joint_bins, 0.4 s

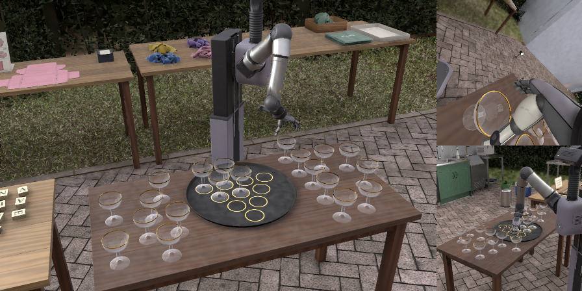R joints 141 17 -45 128 -106 56 11, 302 -298 149, 0 0 -100, 58 82 0, 81, tips 12 -21 98, 18 100 98, 3 100 99, -11 100 95. Torso joints 772. Base. Camera 718 -2039 1055, -35 80 -48, 92 39 -3

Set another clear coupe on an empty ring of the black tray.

128 128 128 128 127 129 128 255 128 128 128 128 128 128 128 128 128 128 128 128 128 128 128 128
